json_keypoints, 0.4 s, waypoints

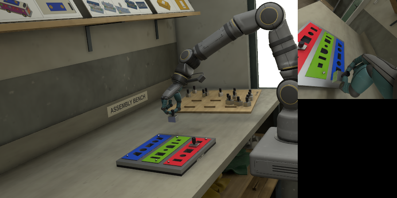R 466 129 102, 1 2 -100, 51 86 2, 3, tips 14 27 90, 16 48 91, 5 38 52. Base. Camera -129 1218 433, 52 -83 -21, -85 -51 -10
{"arm": {"points": [465.7, 126.8, 222.0, 460.5, 118.9, 101.8, 472.2, 138.9, 102.2], "thumb": [14.3, 27.0, 90.3], "index": [16.0, 47.6, 91.3], "middle": [5.4, 37.9, 52.3]}, "base": [0.0, 0.0, 0.000]}

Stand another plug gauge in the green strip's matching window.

{"arm": {"points": [426.1, 257.8, 222.4, 422.2, 252.2, 102.1, 431.3, 270.0, 102.7], "thumb": [16.3, 33.0, 87.3], "index": [16.7, 42.3, 88.4], "middle": [5.4, 37.9, 52.2]}, "base": [0.0, 0.1, 0.000]}
